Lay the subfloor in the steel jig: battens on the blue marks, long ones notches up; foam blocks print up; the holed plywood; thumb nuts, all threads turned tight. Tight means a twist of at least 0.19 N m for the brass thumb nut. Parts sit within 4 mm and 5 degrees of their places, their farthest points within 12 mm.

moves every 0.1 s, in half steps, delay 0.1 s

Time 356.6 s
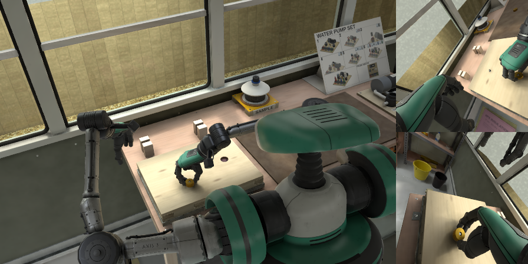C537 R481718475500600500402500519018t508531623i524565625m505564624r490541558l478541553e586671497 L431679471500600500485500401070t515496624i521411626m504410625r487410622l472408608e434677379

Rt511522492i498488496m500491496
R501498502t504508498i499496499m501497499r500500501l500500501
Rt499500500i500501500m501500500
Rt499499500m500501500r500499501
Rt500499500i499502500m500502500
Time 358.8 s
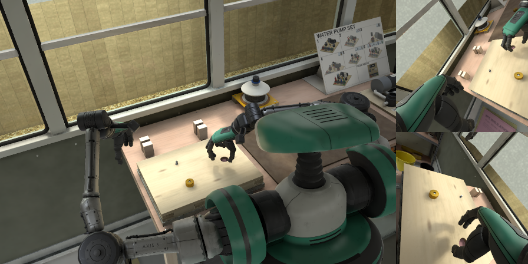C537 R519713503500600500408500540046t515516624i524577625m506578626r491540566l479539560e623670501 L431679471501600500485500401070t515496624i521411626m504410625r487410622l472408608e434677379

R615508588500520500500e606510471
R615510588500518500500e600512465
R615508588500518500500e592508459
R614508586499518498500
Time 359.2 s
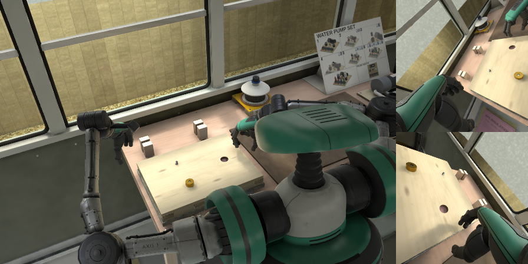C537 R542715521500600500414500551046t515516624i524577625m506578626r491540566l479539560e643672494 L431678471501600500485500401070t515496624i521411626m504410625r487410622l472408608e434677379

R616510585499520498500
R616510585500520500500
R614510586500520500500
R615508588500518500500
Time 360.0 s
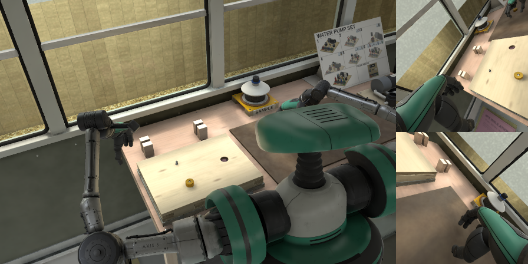C537 R588720555500600500431500572046t515516624i524577625m506578626r491540566l479539560e663675479 L431679471500600500485500401070t515496624i521411626m504410625r487410622l472408608e434677379

R614508586502518499500
R609508581500518500500
R601508575500518500500
R579508556499514498500
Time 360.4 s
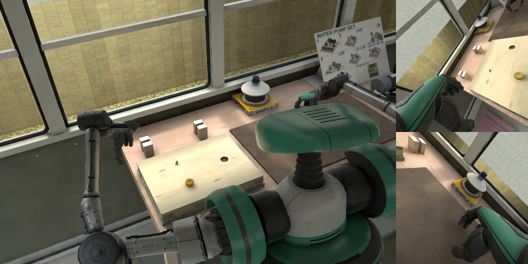C537 R607721569500600499439500579046t515516624i524577625m506578626r491540566l479539560e663676479 L431678471500600500485500401070t515496624i521411626m504410625r487410622l472408608e434677379

R555504540502510499500
R527502521
R510500507
hold
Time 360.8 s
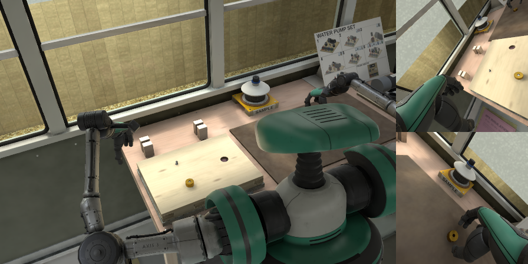C537 R614722575500600500442500582046t515516624i524577625m506578626r491540566l479539560e662676480 L431679471500600500485500401070t515496624i521411626m504410625r487410622l472408608e434678379

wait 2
R498504501
R498510501
R498522501
R498528501499498498500
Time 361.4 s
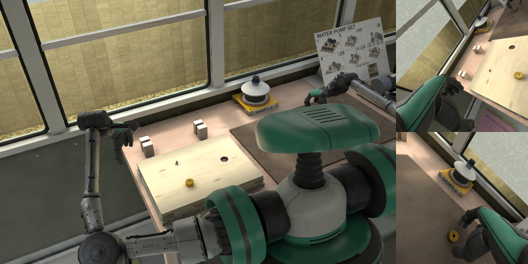C537 R614724575500600500442500582046t515516624i524577625m506578626r491540566l479539560e662677480 L431679471500600500485500401070t515496624i521411626m504410625r487410622l472408608e434678379

R496530501
R498528501
R500522500
R500514500t500503500i500497500m500497500
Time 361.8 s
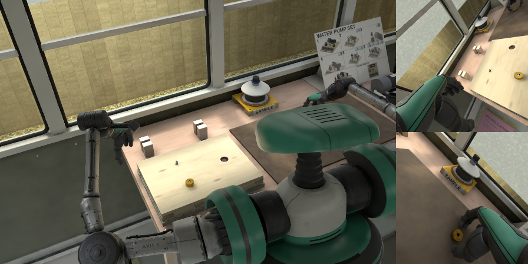C537 R614730575501600500441501581046t515516624i524577625m506578626r491540566l479539560e662678480 L431679471500600500485500401070t515496624i521411626m504410625r487410622l472408608e434678379

Rt500509500i500492500m500491500
Rt500512500i500488500m500488500
Rt500512500i500488500m500487500
Rt500502500i500498500m500499500
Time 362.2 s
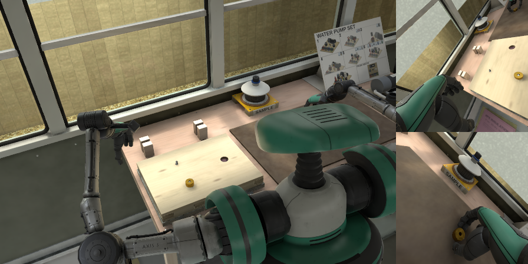C537 R614731575501600500441501581025t515526625i524567626m506566626r491540566l479539560e662679481 L431679471500600500485500401070t515496624i521411626m504410625r487410622l472408608e434678379

Rt501504499i500498499m500499499r500500499l500500499
Rt501511497i499496498m500497498r500500497l501500497
Rt502515496i499493498m500493497
R498498499t501513496i499493498r500500497
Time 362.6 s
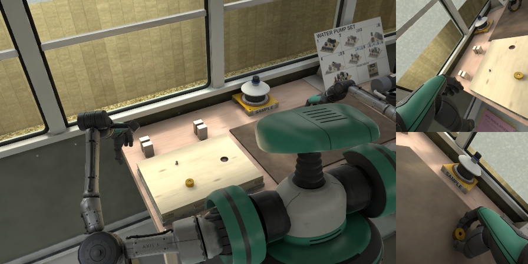C537 R614731575501600500441501581023t515528624i524567625m506565625r491540564l479539558e662679481 L431679471500600500485500401070t515496624i521411626m504410625r487410622l472408608e434678379

R488492493501498502500t501514496i499491498m499493498r499500497l501500497e502490499
R471486486500496500500
R442478471500490500500r500500497
R414474456500486500500r500501497l500500498
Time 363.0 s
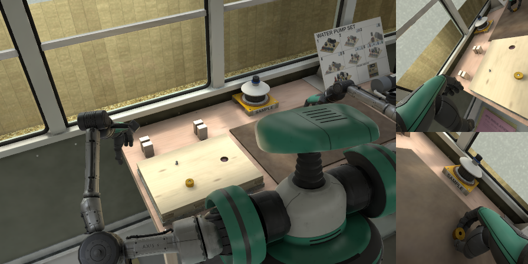C537 R608729572500600500439500579022t514528624i524566625m506564625r490540560l479539555e662677481 L431679471500600500485500401070t515496624i521411626m504410625r487410622l472408608e434678379

R393474446500482500500
R381476441500480500500
R373478437500480500500i498491498r500501498l500501498
R373478437498480501500e469490528
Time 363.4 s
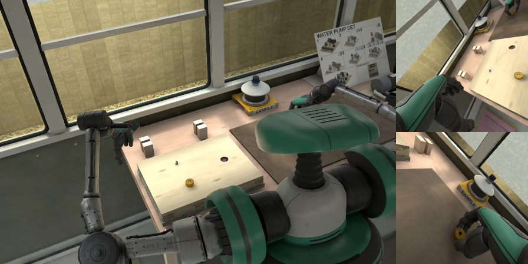C537 R588725563500600500430500572022t514528624i524566625m505564625r490541558l479539553e659677483 L431679471500600500485500401070t515496624i521411626m504410625r487410622l472408608e434678379

R371478437498480501500e459488533
R371478437500480500500t502514496r499501499l500501499e450488537
R373478437500480500500e448492536
R375480436500478500500e438492539
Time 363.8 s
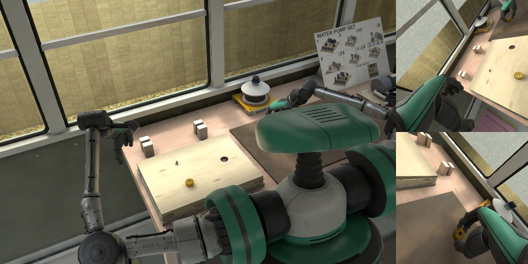C537 R562720550501600500421501562022t515528624i523566626m505564625r490542556l478541551e650675490 L431679471500600500485500401070t515496624i521411626m504410625r487410622l472408608e434677379

R373478437499478502500e432492538
R373480437498480501500e423490537
R373480437500480500500e414490535
R373478437500480500500e409488531
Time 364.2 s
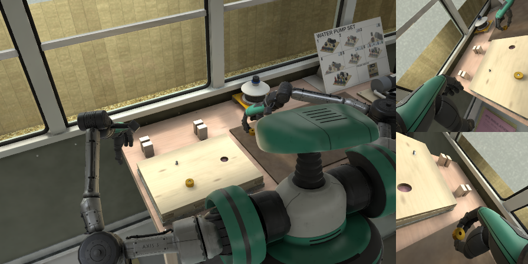C537 R534716536501600499412501548022t515528624i523566626m505564625r490542556l478541551e634672498 L431678471500600500485500401070t515496624i521411626m504410625r487410622l472408608e434677379

R373484435500480500500e403492526
R373484437501480502500e395490518
R373488437501480502500e393492510
R373488437501480502500e390492503
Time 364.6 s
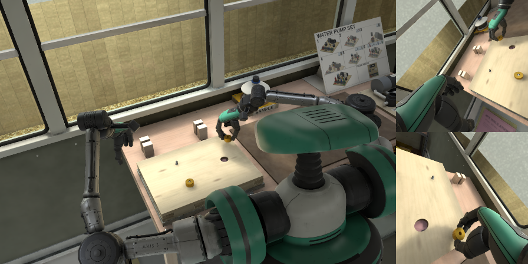C537 R512713525501600499407501537022t515528624i523566626m505564625r490542556l478541551e614670501 L431679471500600500485500401070t515496624i521411626m504410625r487410622l472408608e434677379

R375492434500480500500e382496495
R374490439501480502500e381496484
R379488441501480502500e386496475
R390490444501482502500e393498469
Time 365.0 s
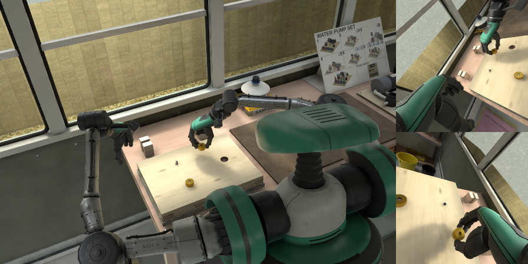C537 R486711512501600499403501523022t515528624i523566626m505564625r490542556l478541551e590669498 L431679471500600500485500401070t515496624i521411626m504410625r487410622l472408608e434677379

R414490456501486502500
R442492471501492502500
R471496487501496502500
hold
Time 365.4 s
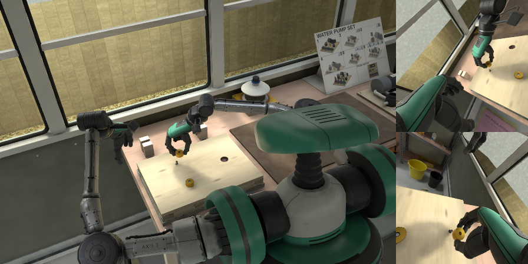C537 R470710504501600499401501515022t515528624i523566626m505564625r490542556l478541551e576670493 L431679471500600500485500401070t515496624i521411626m504410625r487410622l472408608e434678379

R500498500
hold
hold
R499508496
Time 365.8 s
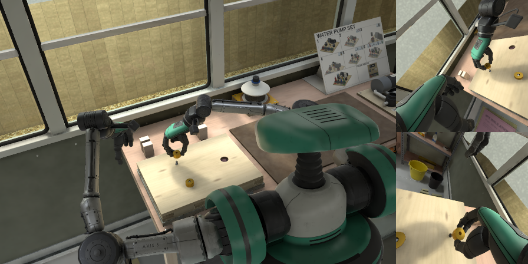C537 R470710504500600499401500514022t515528624i523566626m505564625r490542556l478541551e576670493 L431679471500600500485500401070t515496624i521411626m504410625r487410622l472408608e434678379

R496518495
R496524495
R499522496
R499518498
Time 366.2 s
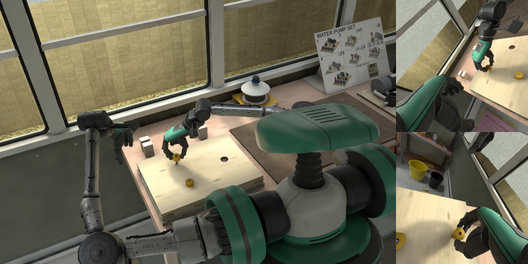C537 R469715503500600499401501514022t515528624i523566626m505564625r490542556l478541551e576672493 L431679471500600500485500401070t515496624i521411626m504410625r487410622l472408608e434678379

R500514500t501513497i499490497m501495498r500501499l500501500
hold
hold
hold
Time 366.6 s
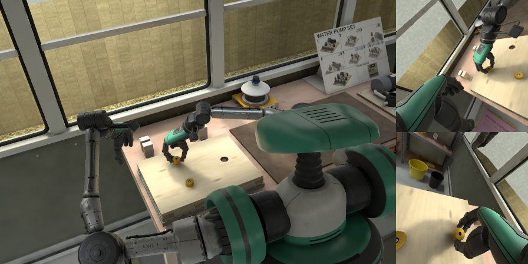C537 R469716503500600499401500514022t514528624i524566625m506564625r490543556l478542551e576673493 L431679471500600500485500401070t515496624i521411626m504410625r487410622l472408608e434678379

R500502500
R500506500t501511497i499493498m500496498
Rt500504499i500498499m500499499
Rt500499500i500501500m500501500
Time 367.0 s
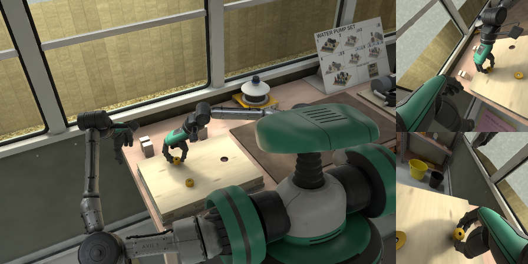C537 R469717503500600499401500514023t514527624i524566625m507565625r490543556l478542551e576673493 L431679471500600500485500401070t515496624i521411626m504410625r487410622l472408608e434678379

Rt500499500i500501500m500501500
Rt500498500i500502500m500502500
Rt500498500i500502500m500502500
Rt500495500i500505500m500506500r500499501l500499501
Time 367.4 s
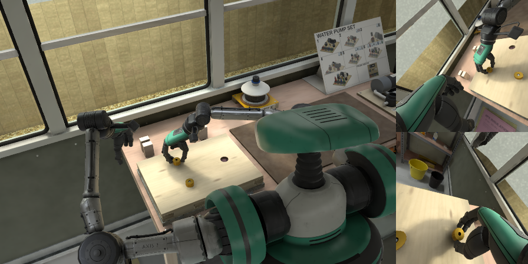C537 R469717503500600499401500514027t514525624i524568625m507567625r490543556l478542551e576673493 L431679471500600500485500401070t515496624i521411626m504410625r487410622l472408608e434678379

Rt501492500i499508500m500510500r500499502l500500503
Rr500498506l500499504
Rr500499504l502497504
Rr500497504l501498505
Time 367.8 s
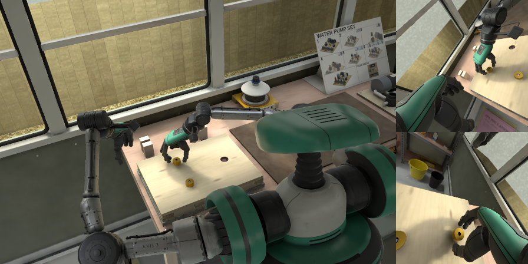C537 R469717503500600499401500514044t515518624i523576625m507576625r490541561l478539556e576673493 L431679471500600500485500401070t515496624i521411626m504410625r487410622l472408608e434678379

Rr500498503l500500503
R498500501r500499503l500500503
R486506502
R473512501502500499500r500500502
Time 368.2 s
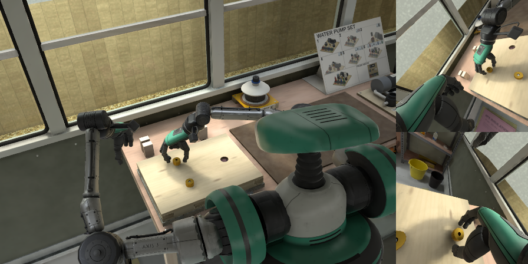C537 R468718503500600499401500514044t515517624i523576625m507576625r490539564l478539559e575673493 L431679471500600500485500401070t515496624i521411626m504410625r487410622l472408608e434678379

R468510490r500501502
R469502480
R463500481t502506500
R457500496t502511500
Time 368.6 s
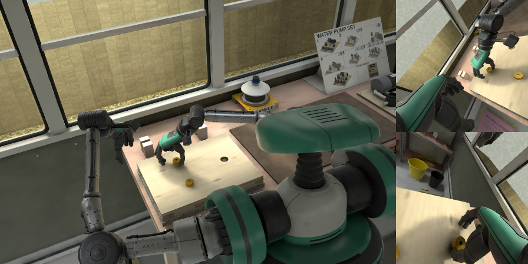C537 R461719500501600499401501514056t518505624i523576625m507576625r490540566l478539559e568674489 L432678471500600500485500401070t515496624i521411626m504410625r487410622l472408608e434678379

R461500517t500515500
R476500538t495518499
R501502548t492513499
R522502541501500502500t492504499
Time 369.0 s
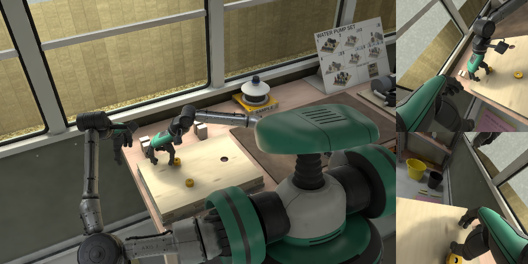C537 R456719505501600500401501514036t518525624i523576625m507576625r490540566l478539559e561674483 L431679470501600500485500401070t515496624i521411626m504410625r487410622l472408608e434678379

R536500525t494499500e538496531
R541498505t496496500
R534498480t500493501
R519500465t502493501
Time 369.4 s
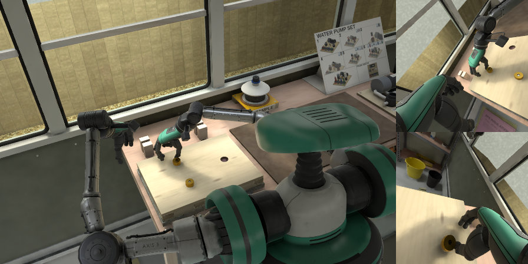C537 R465719506500600500401500515040t510521624i523576625m507576625r490540566l478539559e570674490 L431679471500600500485500401070t515496624i521411626m504410625r487410622l472408608e434678379

R499500461t504493501
R481500462t507497500
R466500475t509502500
R456500492t509508500
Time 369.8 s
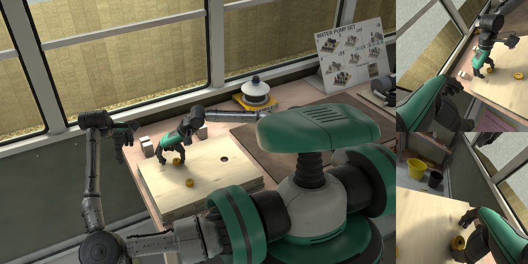C537 R461719500500600500401500514056t518505624i523576625m507576625r490540566l478539559e569674489 L432678471500600500485500401070t515496624i521411626m504410625r487410622l472408608e434678379

R461500516t505514500
R473500537t498516500
R499500546t495512499
R520500542t493505500
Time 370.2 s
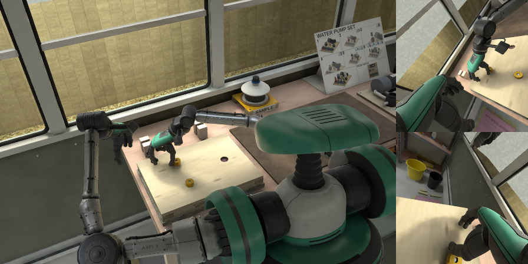C537 R456719505500600499401501515038t522524624i523576625m507576625r490540566l478539559e562674483 L431679470501600500485500401070t515496624i521411626m504410625r487410622l472408608e434678379

R537500527t492500500
R541500505t493494501
R536502481t495492501e547494532
R521502465t498491501
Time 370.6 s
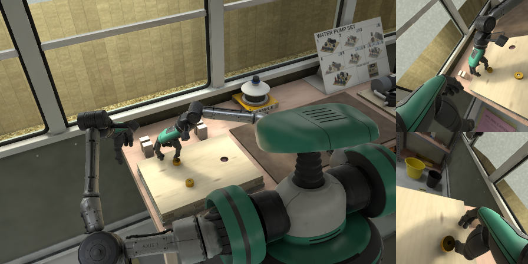C537 R464719507500600500401500515037t512524624i523576625m507576625r490540566l478539559e570674490 L431679471501600500485500401070t515496624i521411626m504410625r487410622l472408608e434677379

R501500460t501492501
R481500462t505494501
R464498475t507499500
R457498494t508506500
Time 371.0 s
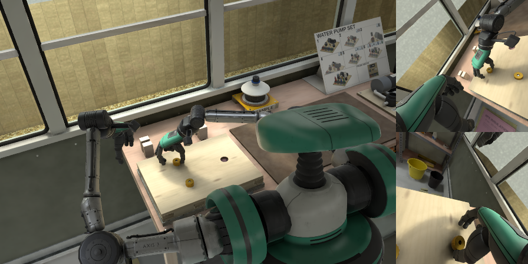C537 R462719501501600500401501515059t514502624i523576625m507576625r490540566l478539559e569674489 L432678471500600500485500401070t515496624i521411626m504410625r487410622l472408608e434677379

R461500516t506513500
R473500535t501519500
R495500547t494517499
R518500547t490513499
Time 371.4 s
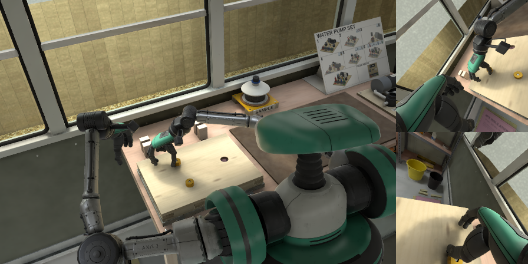C537 R456719504500600499401501515040t523521624i523576625m507576625r490540566l478539559e562674483 L431679470501600500485500401070t515496624i521411626m504410625r487410622l472408608e434677379

R536500529t491504499
R542500507t493498500
R537500483t495495501e549494534
R524500468t498493501
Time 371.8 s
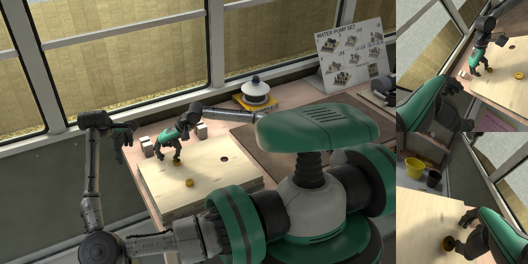C537 R465719507500600500401500515036t510525623i523576625m507576625r490540566l478539559e570674490 L431679471500600500485500401070t515496624i521411626m504410625r487410622l472408608e434677379

R511500472t501492501
Rt505493501
Rt507496501
Rt507499501
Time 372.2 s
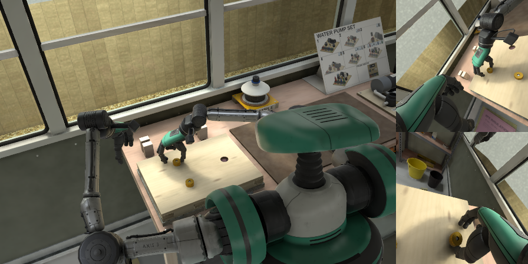C537 R465719504500600500401500515047t511515624i523576625m507576625r490540566l478539559e572674491 L431679471500600500485500401070t515496624i521411626m504410625r487410622l472408608e434678379

Rt507501501
Rt506502501
Rt505504500
Rt504505500
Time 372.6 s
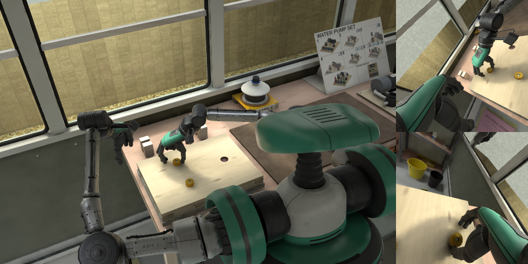C537 R465719504500600500401500514048t515513625i523576625m507576625r490540566l478539559e572674491 L431679471500600500485500401070t515496624i521411626m504410625r487410622l472408608e434678379

Rt503506500
hold
Rt502507499
R494500493t502508499
R484500482
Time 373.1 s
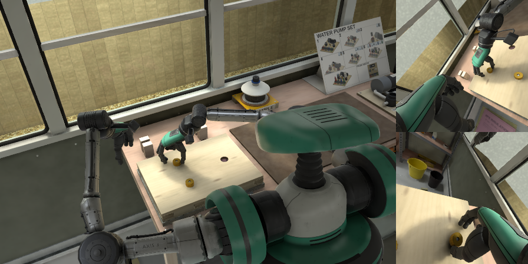C537 R465719504500600500401500515048t516514625i523576625m507576625r490540566l478539559e572674491 L431679471500600500485500401070t515496624i521411626m504410625r487410622l472408608e434678379

R472498477t501509499
R462498484t501511499
R459498503t499514499
R465500525t496513499
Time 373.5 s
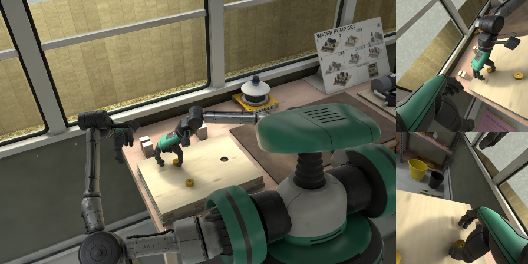C537 R460719500500600499401500514046t521516624i523576625m507576625r490540566l478539559e566674487 L431678470500600500485500401070t515496624i521411626m504410625r487410622l472408608e434678379

R482498539t495506499
R502498541t495501500
R519498530501490502500t497496500
R531500512501470502500t499493501e525502520
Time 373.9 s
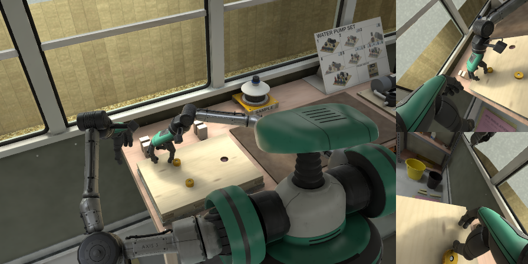C537 R457719507500600500401501514036t515525624i523576625m507576625r490540566l478539559e563675484 L431679471500600500485500401070t515496624i521411626m504410625r487410622l472408608e434678379

R535500492500452500500t500493501e522500519
R534500474502442499500t501494501e519502515
R532500468500442500500t501495500e513502509
R532500480500442500500t503496500e500502500
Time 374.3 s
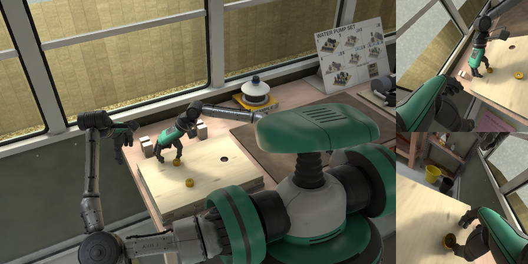C537 R464719505500600500402500481043t512518624i523576625m507576625r490540566l478539559e567675488 L431679471501600500485500401070t515496624i521411626m504410625r487410622l472408608e434678379

R527498494500452500500t503501500i500495500m500496500
R515500502500474500500t501501500i500490500m500490500
Rt500501500i500488500m500489500
Ri500489500m500489500
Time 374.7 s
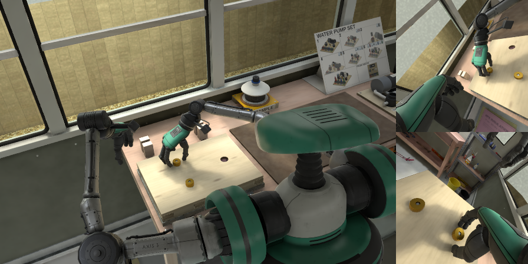C537 R468719503500600500410500456038t515517624i523569625m507570625r490540566l478539559e566675487 L431679471500600500485500401070t515496624i521411626m504410625r487410622l472408608e434678379

Rt500510499i500497499m500499499
R502500501t502526494i499491496m499495496r500501498l501501498
Rt504540486i498484493m499489493r500500497
Rt504537483i497481492m499485493r500500497l501501497
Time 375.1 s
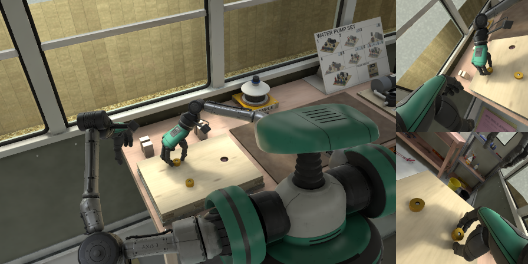C537 R468719503500600500410500456022t516528623i524566625m506563623r490540565l479540558e566675487 L431679471501600500485500401070t515496624i521411626m504410625r487410622l472408608e434678379

R500498500500516500500t503531487i497479493m500488496r500500497
R500498500499552498500t503524491i497481494m500490497r500500497l500500498
R500498500500566500500r500500497l500500498
R502500499499544502500r500500497l500500498
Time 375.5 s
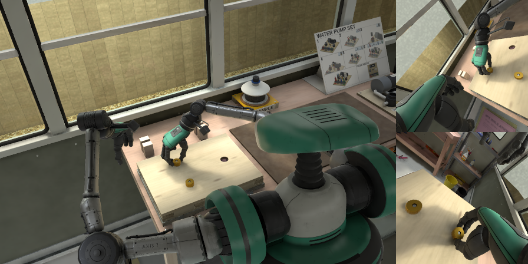C537 R468719503501600500403501477019t514529623i525566625m506562623r490540561l479540555e572674491 L431679471501600500485500401070t515496624i521411626m504410625r487410622l472408608e434678379

hold
Rt505524492i497483495m499491497r500501497l500501498
Rt505525490i496482494l500501498
R500500500499504498500t506531487i496480493m499489495l500501498
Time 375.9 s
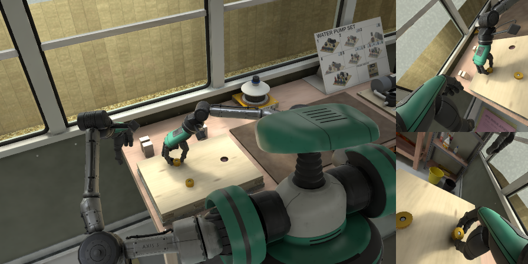C537 R469719503500600500401499488019t514529623i525565625m506561623r490541558l478541552e574673492 L431679471500600500485500401070t515496624i521411626m504410625r487410622l472408608e434678379

R498500501499534498500t506533485i496478492m500488494r500501499e507472502
R500500500499568498500t507536485i496475491m500485494e518458505
R500500500500570500500r500501499e516472504
R500500500501542502500t507533487i497477492m499486495r499501499l500501499
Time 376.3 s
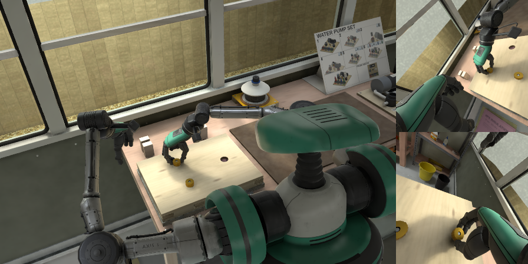C537 R469719503500600500402500522019t513528623i523565626m506560623r490542557l478541551e576668493 L431679471500600500485500401070t515496624i521411626m504410625r487410622l472408608e434678379

Rt507526491i499482494m500491497
Rt508527490i498482494m500491496r500501499
hold
R499502498499506498500t508525492i496484495m500492497r500501500
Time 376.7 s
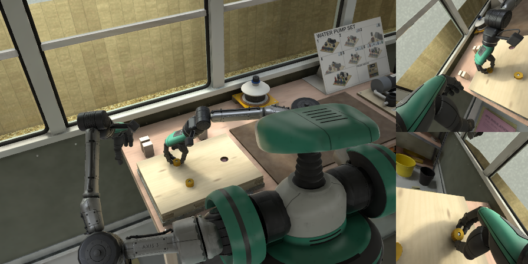C537 R469719503500600500404500528019t513528624i525564626m506560624r490543556l478542551e576668493 L431679471500600500485500401070t515496624i521411626m504410625r487410622l472408608e434678379

R499504498499540498500e493510496
R499504498499576498500t509524493m500493497e480514489
R499502498500568500500t509523493i497485495
R499502498500536500500t511523493
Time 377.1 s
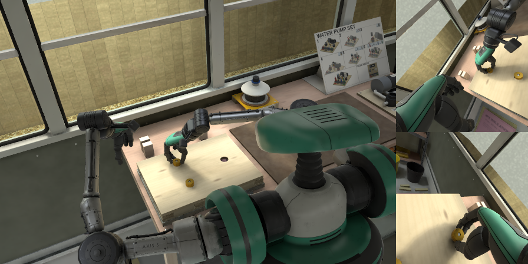C537 R469719503500600500420500560019t510527624i524563626m507560624r490543556l478542551e573669491 L431679471500600500485500401070t515496624i521411626m504410625r487410622l472408608e434678379

Rt514522493i497487495m499493497
R498502499
hold
Rt514522493i497486495
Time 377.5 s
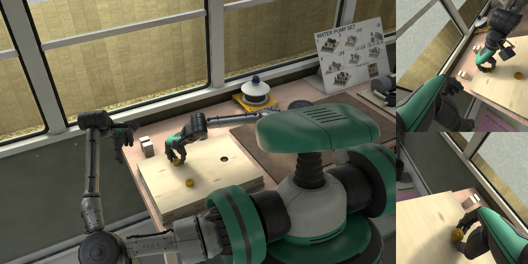C537 R469719504500600500422500563018t511528624i524563626m506558623r490543556l478542551e573669491 L432678471500600500485500401070t515496624i521411626m504410625r487410622l472408608e434678379

R497502497500512500500t515523492
R497502497500540500500
R496502495500554500500
R494502493500538500500t516523493i498485495
